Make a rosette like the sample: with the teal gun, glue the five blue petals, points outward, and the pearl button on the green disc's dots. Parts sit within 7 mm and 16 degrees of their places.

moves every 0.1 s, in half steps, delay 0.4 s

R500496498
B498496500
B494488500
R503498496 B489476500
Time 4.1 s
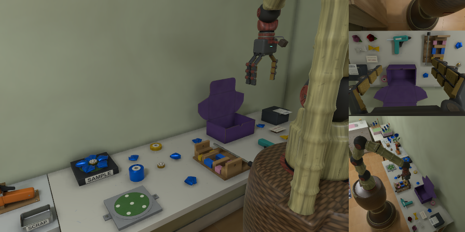C520 R595558501500600501417501444132e593436410

B485466500
B482460500
B481460500
B483464500
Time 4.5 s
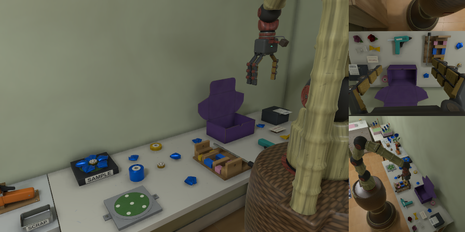C520 R598558501501600501417501444132e598436411

B488474500
B494487499
R490496497
hold
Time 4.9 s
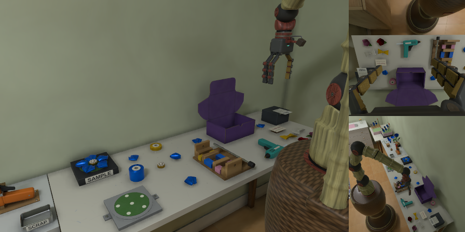C520 R617558505500600501417500444132e615436414

hold
hold
hold
hold
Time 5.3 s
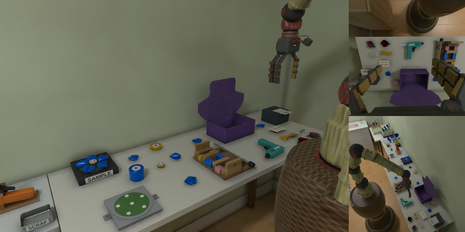C520 R619558505500600501417501444132e618436414

hold
hold
R497510493500484500468
R498528490500466500500
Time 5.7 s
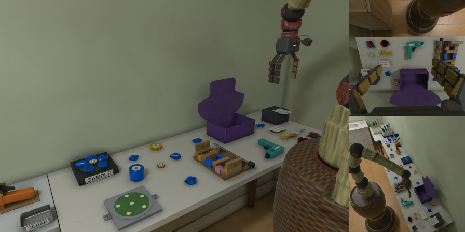C520 R620558505500600501417500444132e619436415

R494556483500440500500
R493574481500422500500
R493588479500408502500
R493592481502402502500
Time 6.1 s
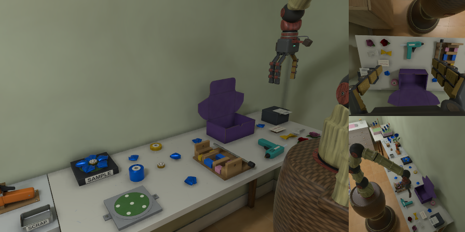C520 R620562504500600501427500432132e619437415

R493596479502398502500
R491598478502398500500
R493596479500398500500
R493596479500400500500
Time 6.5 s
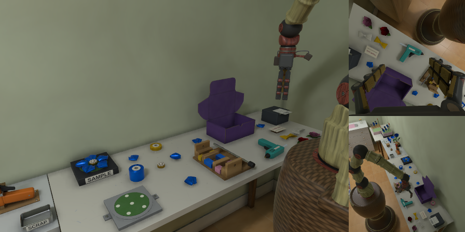C520 R619578501500600500474500403111e618441423

R493596481502400500500
R491596478502400500500
R493588479502404500500
R493578481502412502500
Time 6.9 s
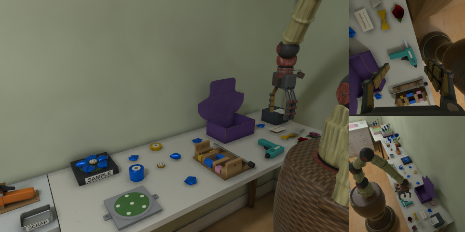C520 R617598498500600499543499410100e618447434

R494558485502432502500
R496538487500454500500
R497516491502478500500
R499504494502492500500
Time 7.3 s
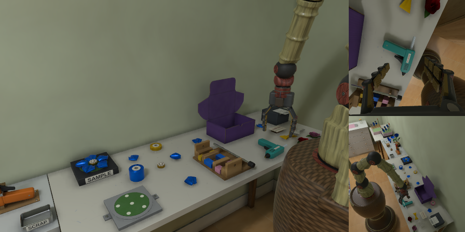C520 R616617495500600500590500456100e617456445

hold
R500496498
hold
hold
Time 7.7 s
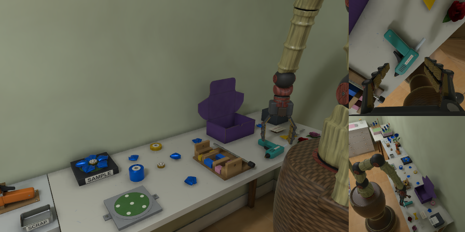C520 R615622493500600500597500476100e616459448

hold
R499494496
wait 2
R500496498
R500496498
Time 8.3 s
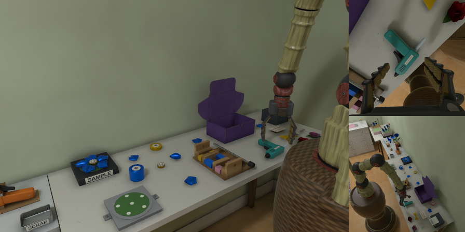C520 R615622493500600500597500476100e616459448

hold
R500506498
R500520500
R500540500
R500552502
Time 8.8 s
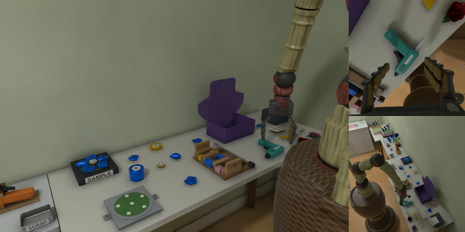C520 R615622493500600500597500476100e616459447

R500552500500500498476
R500540500
R500522498
hold
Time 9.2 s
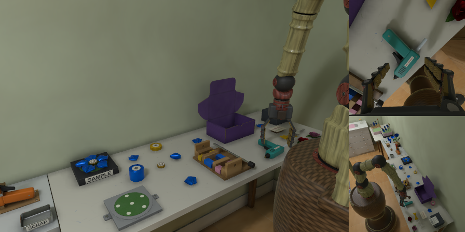C520 R615629494500600500597500476100e616464453

hold
hold
hold
hold
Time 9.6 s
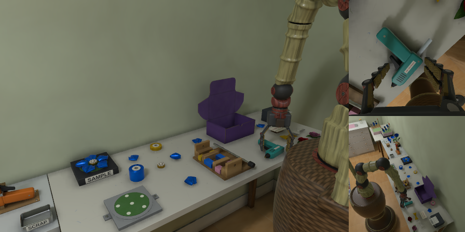C520 R615635494501600500597499476095e616469457

R498498498
hold
hold
hold
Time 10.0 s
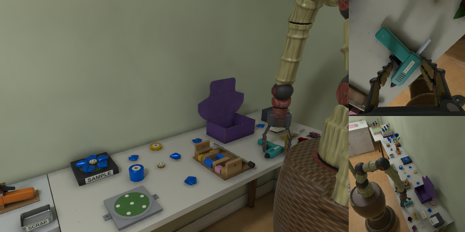C520 R615635494501600500597499476080e616469457

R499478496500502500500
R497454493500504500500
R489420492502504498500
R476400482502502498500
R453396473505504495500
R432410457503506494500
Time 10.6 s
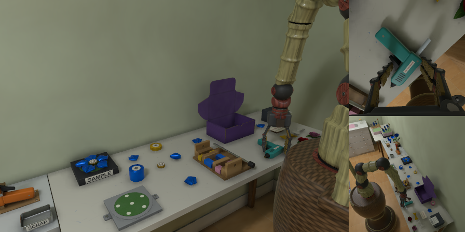C520 R615633494501600500597499475080e616466454

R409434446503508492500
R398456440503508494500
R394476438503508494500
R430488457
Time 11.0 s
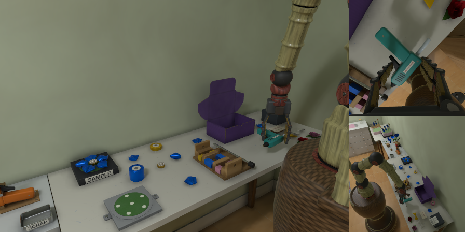C520 R609615489504600503596497472080e611453438

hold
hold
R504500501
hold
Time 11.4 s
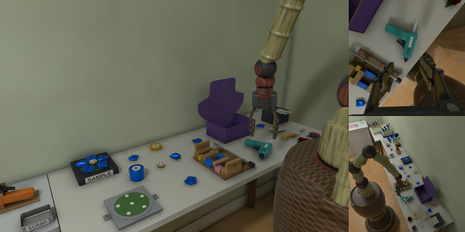C520 R589607478509599505594493467076e601448426

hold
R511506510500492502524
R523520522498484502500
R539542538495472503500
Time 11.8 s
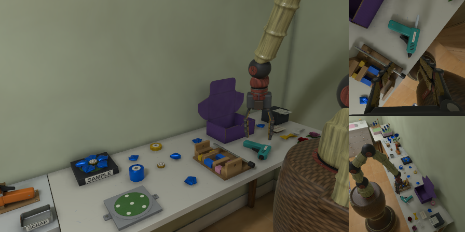C520 R587608477508600505594494467076e601448426

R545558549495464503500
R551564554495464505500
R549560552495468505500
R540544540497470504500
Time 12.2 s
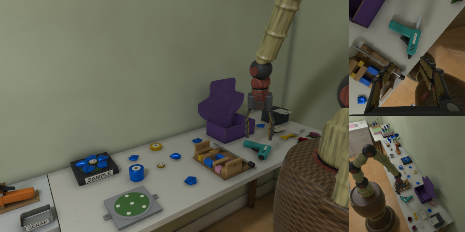C520 R590610480507600504596494474077e602451433

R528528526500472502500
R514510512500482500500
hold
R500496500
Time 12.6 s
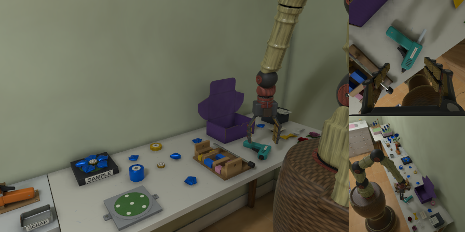C520 R599623491503600501600497498100e606460449

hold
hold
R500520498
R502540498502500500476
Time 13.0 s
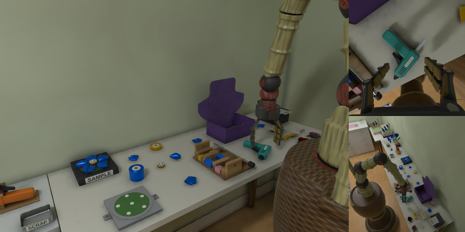C520 R602626494502600501600498509100e607462451

R503550496
R502540500
R500522498
hold
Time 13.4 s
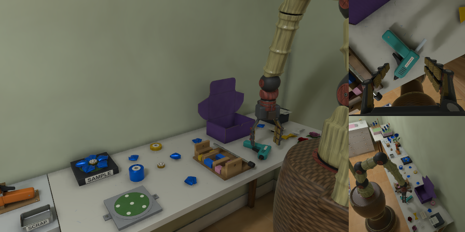C520 R602628494502600501600497508100e607465454

hold
hold
hold
hold
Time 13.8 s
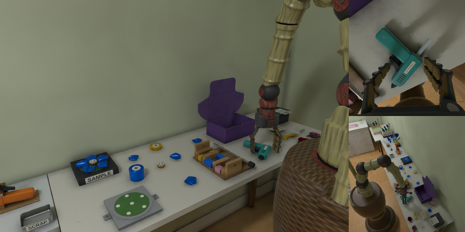C520 R602636494502600501600498508087e607469457

hold
R500478498500504502500
R500454498499506504500
R489420506500506502500
